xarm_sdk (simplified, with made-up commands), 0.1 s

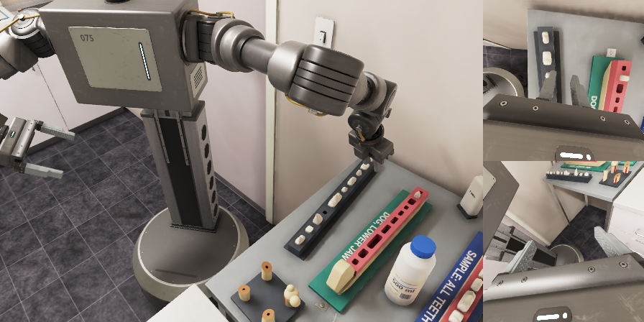R 355 -71 252, -32 79 -52, 95 28 -15, 110. L 97 682 93, -25 25 -94, 70 72 0, 28. Base. Camera 874 498 764, -72 -18 -66, -20 98 -5
right.set_servo_cartesian([354.9, -71.3, 252.0, -163.5, -57.0, 92.3])
right.set_gripper_position(850)
left.set_servo_cartesian([96.8, 682.3, 93.0, 179.7, -20.6, 135.9])
left.set_gripper_position(214)
base.move(0.0, 0.0, 0.0)

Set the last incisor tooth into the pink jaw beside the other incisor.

right.set_servo_cartesian([354.9, -70.8, 252.0, -163.6, -57.0, 92.3])
left.set_servo_cartesian([82.8, 660.6, 82.9, 180.2, -20.4, 134.3])
base.move(0.1, 0.0, 0.0)
